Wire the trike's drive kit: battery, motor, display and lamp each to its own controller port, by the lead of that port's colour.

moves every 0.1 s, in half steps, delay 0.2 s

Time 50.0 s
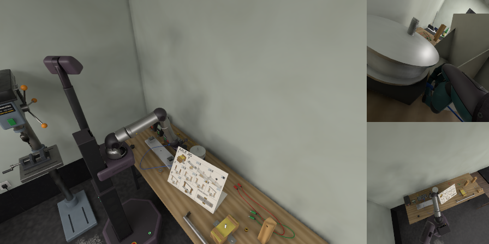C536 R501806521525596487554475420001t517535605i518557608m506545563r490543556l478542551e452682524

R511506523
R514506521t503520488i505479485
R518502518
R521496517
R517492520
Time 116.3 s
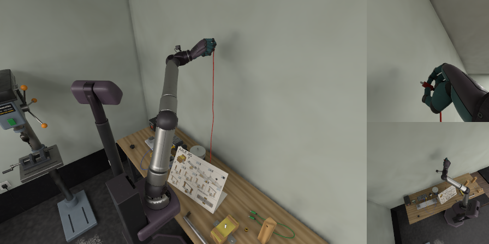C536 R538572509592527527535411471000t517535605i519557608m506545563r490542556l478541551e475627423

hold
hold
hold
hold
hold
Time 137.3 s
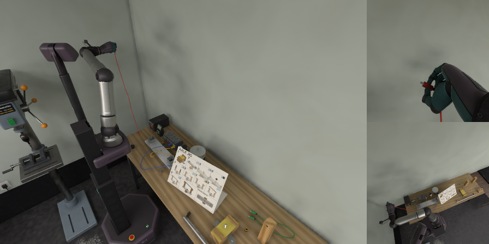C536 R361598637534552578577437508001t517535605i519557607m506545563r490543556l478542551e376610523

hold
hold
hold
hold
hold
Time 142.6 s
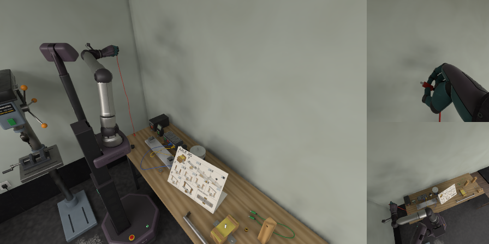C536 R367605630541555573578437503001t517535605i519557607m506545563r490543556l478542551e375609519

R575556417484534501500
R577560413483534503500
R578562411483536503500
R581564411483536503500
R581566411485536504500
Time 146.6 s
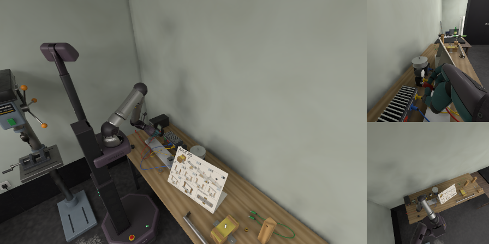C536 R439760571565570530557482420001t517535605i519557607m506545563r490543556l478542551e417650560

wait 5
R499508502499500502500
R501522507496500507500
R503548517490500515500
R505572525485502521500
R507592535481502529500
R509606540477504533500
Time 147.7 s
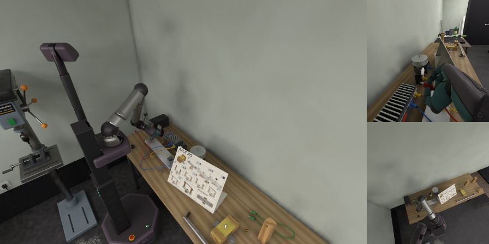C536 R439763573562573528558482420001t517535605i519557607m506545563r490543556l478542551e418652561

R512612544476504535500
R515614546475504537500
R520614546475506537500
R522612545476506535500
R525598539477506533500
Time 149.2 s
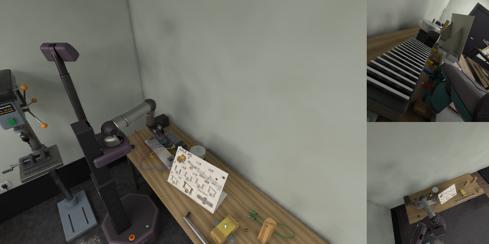C536 R445806589523597497560483422001t517535605i519557607m506545563r490543556l478542551e428686566

R514502507
R512504504
R512506499
R507502499
R503494504
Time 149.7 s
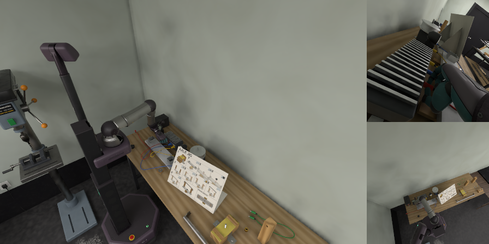C536 R447806590524597495558482420001t517535605i519557607m506545563r490543556l478542551e427688566

R499488506
R497486510
hold
hold
R502496501
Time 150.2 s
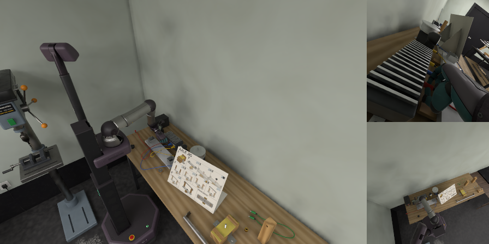C536 R447805591524597495558482420001t517535605i519557607m506545563r490543556l478542551e427688566

R504502500
R506504501
R509504504
R508502506
R508500506
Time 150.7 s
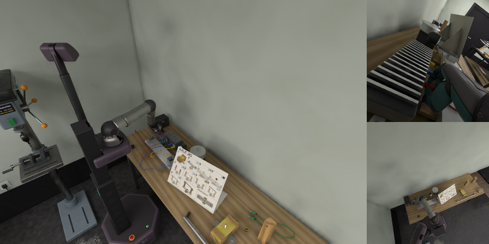C536 R447806591524597495557482420001t517535605i519557607m506545563r490543556l478542551e427688566

hold
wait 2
R506498510
R508498515
R507500521
R510502525
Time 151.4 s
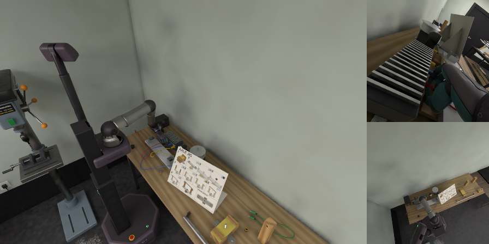C536 R448806591524597495557482420000t517535605i519557607m506545563r490543556l478542551e427689566

R513504522i505479485
R517506520
R521502517502498501500
R523496516
R521492520
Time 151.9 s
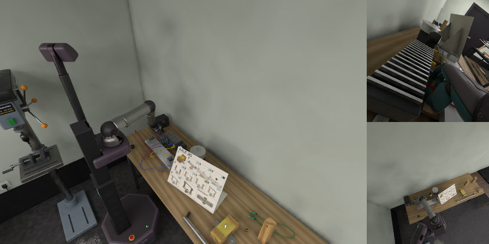C536 R448806592524597495557482420000t516537605i518559607m506545563r490543556l478542551e427690567

R518492522
R509498522
R507500521
R504500513
R504500502
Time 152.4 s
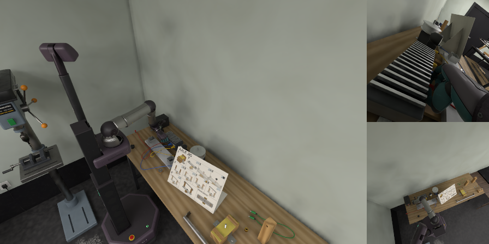C536 R449806593524597495557482420000t515537604i518559608m506545563r490543556l478542551e427690566

R500498496
R496498489
hold
hold
hold
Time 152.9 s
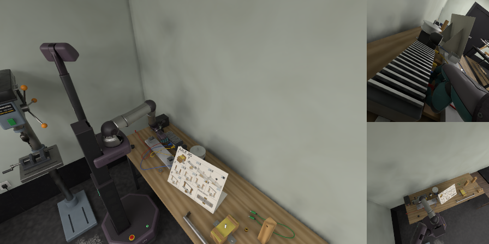C536 R449806592524597496557483420000t516537605i518558608m506545563r490543556l478542551e427689566

Rt503520487
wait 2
Rt502511495i503488494
R499498497t501500500i500499500
R500498500t500497500i497501500
Rt499496501i494504499
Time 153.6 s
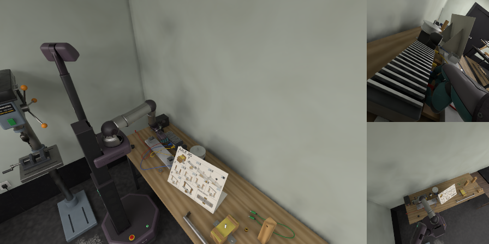C536 R449806592524597496558482420000t517536605i522558608m506545563r490543556l478542551e428688566

Rt500494501i498506499m500499503r500499502l500499501
Rt500494501i498506499m500500506r500498506l501497503
Rt501498500m500500506r500499504l500499504
Ri500501500m500500506l500499503
R499494497m500499505r500499505l501499505
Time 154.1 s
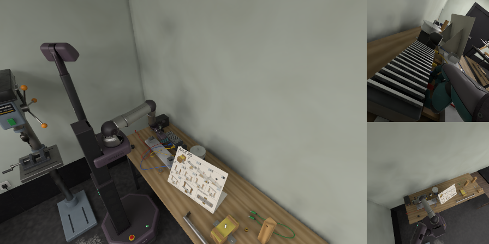C536 R449806592524597496558482420010t517529606i518565608m506544566r490541558l478540552e428689566

R496486498i500499500m500499504
R491472500r500499504l501500504
R482456504501496498500r500500502
R467448513504490497500l500500501
R449446526505478494500
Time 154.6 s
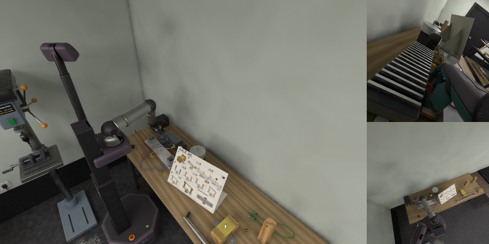C536 R448805592524597496558482420010t518529606i518565607m506543573r490540565l479539558e427687566

R432454538509470491500
R418462548512462490500
R411466554514456489500
R408468555516454490500
R405472555516452490500
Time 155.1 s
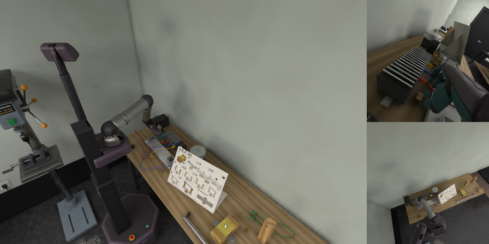C536 R438795598528596504568483429010t518529606i517565607m506543574r490540566l479539560e422678569

R402474554515452492500
R395480553513452493500e443488530
R391484553509452496500
R386492553505452498500
R382498553500452500500
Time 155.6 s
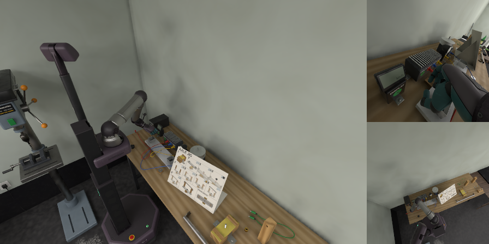C536 R419789611529593523587484453010t518529606i517565607m506543574r490540566l479539560e410672575

R382508553496452503500
R386516555493452505500
R391522557489454508500
R396528560484454510500
R400532562480456513500
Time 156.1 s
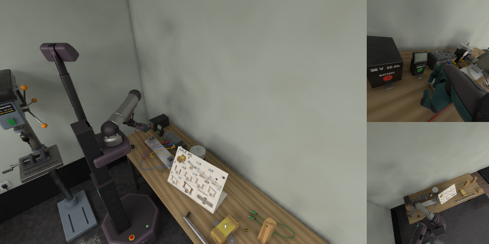C536 R395789622520593532598485485010t518529606i517565607m506543574r490540566l479539560e397673581

R403536563479456512500
R406538563477456511500
R410542560475456510500
R422546548476460508500
R440548530477468506500
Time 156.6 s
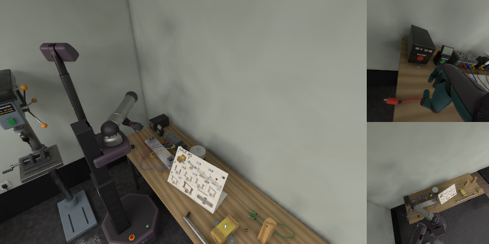C536 R374797635504597522598492518010t518529606i517565607m506543574r490540566l479539560e389679585

R464542513481478502500
hold
R493510501
hold
hold
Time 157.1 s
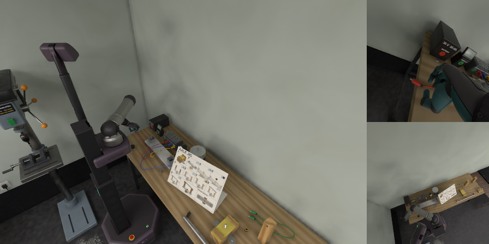C536 R362806641498600507592500538010t518529606i517565607m506543574r490540566l479539560e383688587

hold
R501506507t500498500i500502500
R503514517
R504524524502502501500
R503530526
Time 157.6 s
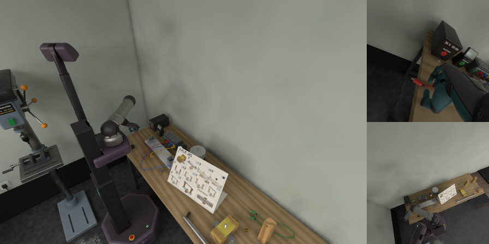C536 R362807642498600506592500539012t518528606i517566607m506543574r490540566l479539560e383689587

R500530518
R499528511
R499520502
R500514500
hold
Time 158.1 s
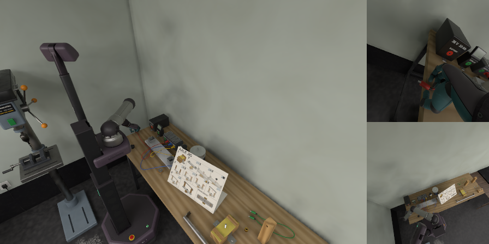C536 R362813646497600507592500538013t518527606i517567607m506543574r490540566l479539560e381695588

hold
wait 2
Rt500505500i500495500
R499496497
Ri501495500
Ri501495500
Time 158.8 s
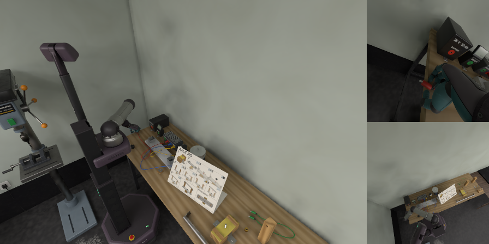C536 R362814647497600507593500538011t518528606i517566608m506543574r490540566l479539560e380697588

Ri501495500
Rt500501500i500495500
Rt500503500i500498500
Rt500503498i500496498
Rt501512493i502488492m500500498r500500498l500500498
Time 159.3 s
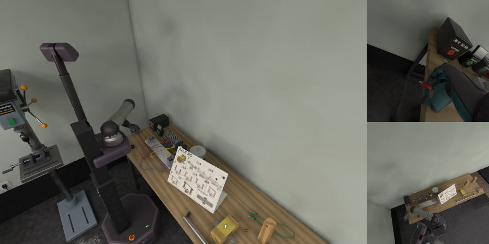C536 R362814647497600507593500538004t518532606i519559608m506543574r490540566l479539560e380697588

Rt502519488i504481487m500500497r500500497
R501498498t503520488i505481487m500500497l501500497
Rt503521488i505479486m500500497r500500497
Rm500500497r500500497l501501497
Rm500500497r500500497
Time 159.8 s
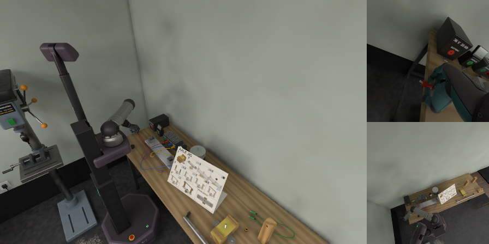C536 R362814647497600507593500538000t518535605i519557607m506543571r490540563l479539557e380697588

R499492497i505479485m500500497r500500497l500500498
R499482497m500500497r500500497l500500498
R503468495501502503500
R509454491502506505500m500501498r499501498l500501498
R521446484503512513500
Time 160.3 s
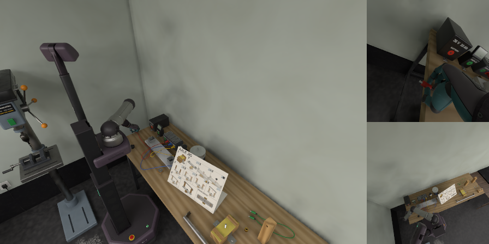C536 R362813647497600507592500538000t518535605i518557608m506543567r491540559l479539554e381696588

R533446474507520521500
R544452466509528527500i505479484m500501498r500501499l500501499
R550458462512532530500
R551464465512536530500
R551470470513538529500r500502499
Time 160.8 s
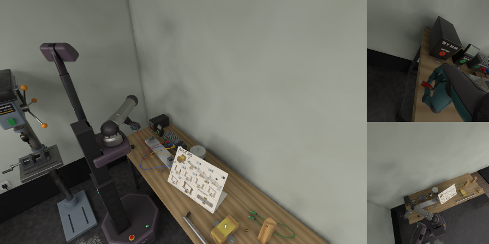C536 R365805644490599510595507531000t518535605i518557608m506544564r490541557l479541552e390686586

R552478477511540528500
R554484487510540525500
R554492496508542524500
R552500504506542523500
R551506510504544522500
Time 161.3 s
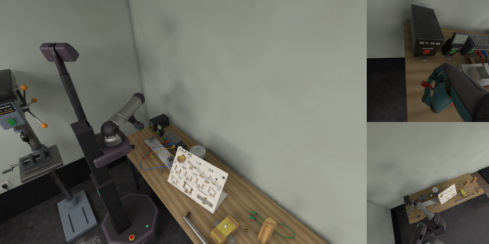C536 R376798639473593524596526504001t518535605i518557608m506545562r490543556l478541551e406679579

R551510514504544522500
R550512516503544521500
R548512515504544520500
R542514514503544517500
R535514515499544515500
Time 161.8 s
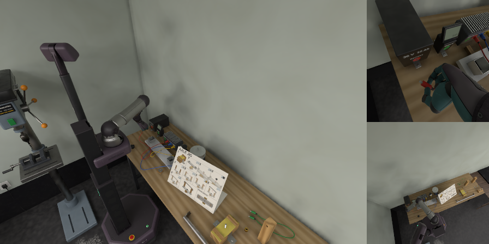C536 R387799642468588536588541477001t518535605i518557608m506545562r490543556l478541551e415683575

R529516514496546513500
R524516514494546513500
R518516513492546512500
R514516512490544511500
R511514510491538509500
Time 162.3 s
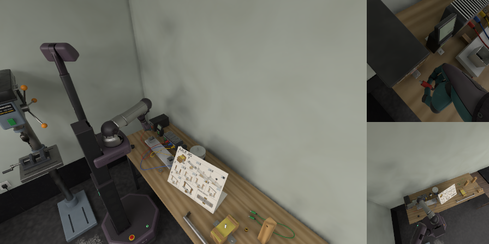C536 R394802646471585545573549453001t518535605i519557608m506545562r490543556l478541551e418690573

R508510506493528505500
R505506503496518504500
hold
hold
hold
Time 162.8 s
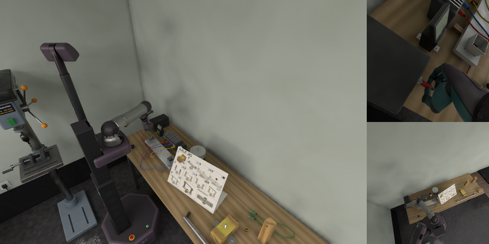C536 R397805648479586546554550432001t518535605i519557608m506545562r490543556l478541551e416696575

hold
R504498502
R507498504
R510498507501500498500
R510498507
R510500507
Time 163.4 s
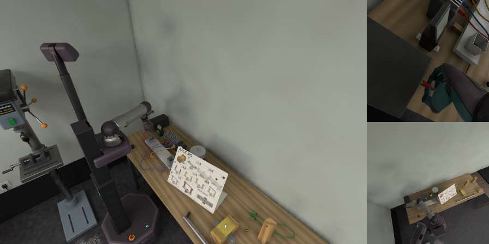C536 R397806649479586546552550431001t518535605i519557608m506545562r490543556l478541551e416697575

R510504507
R509506504
R505506503
R504498500t502520489i505479483
R504488500
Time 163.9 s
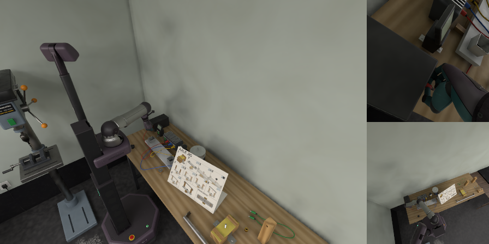C536 R399806651479586546553550431001t518535605i518557608m506545562r490543556l478541551e415698575

R503482499
R503482499
hold
R502492501
R503498504
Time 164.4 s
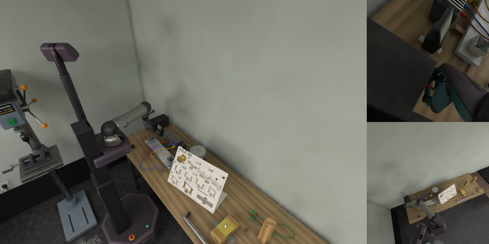C536 R400805650479586546553550431000t517536605i518557608m506545562r490543556l478541551e416697575

R503502504
R505502507
R509500509
R509496513
R510492516
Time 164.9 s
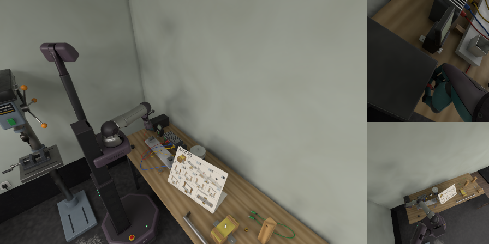C536 R400806651479586546553550431000t517536605i518557608m506545562r490543556l478541551e416698575

R510490521
R512490521
R513494522503500499500t504520487i505478485
R517498520
R522496518
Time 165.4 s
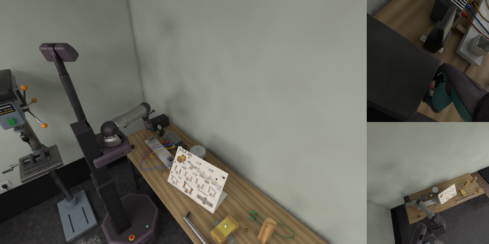C536 R400806652479586546552549431000t517537605i518559608m506545562r490543556l478541551e414699576

R527494513
R527488513
R525484517
R521484520
R518488522
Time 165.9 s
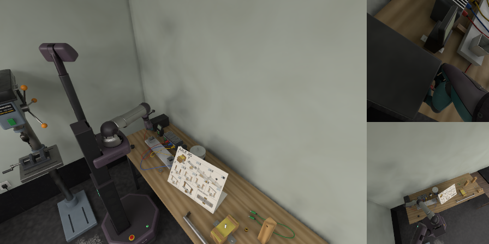C536 R400806652479586546552550431000t516537605i518559608m506545562r490543556l478541551e414700576

R515492514
R512496504
R509498496
R506498492
R504498493
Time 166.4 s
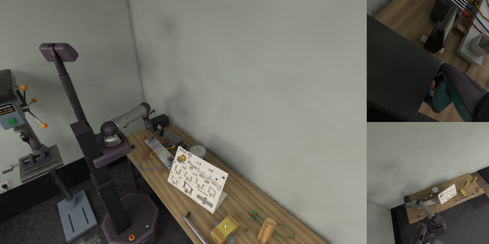C536 R400806653480586547552550431000t516537605i518559608m506545562r490543556l478541551e414699576

R504498496
hold
hold
R506496505
R510494512
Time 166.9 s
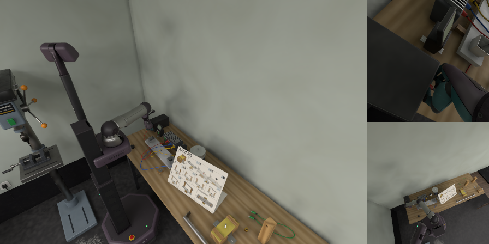C536 R400806652480586547552550431000t516536605i518558608m506545562r490543556l478541551e416698575

R511494519
R511496523
R513498520
R517498515
R521494511
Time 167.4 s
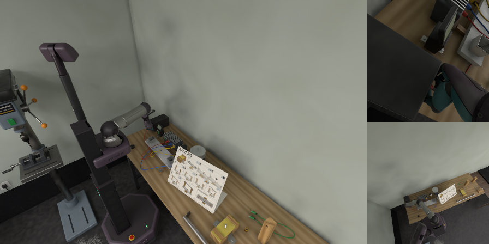C536 R400806652479586546552550431000t516537605i518558608m506545562r490543556l478541551e414700576

R524488510
R522482513
R520480519
R517484524
R512492526
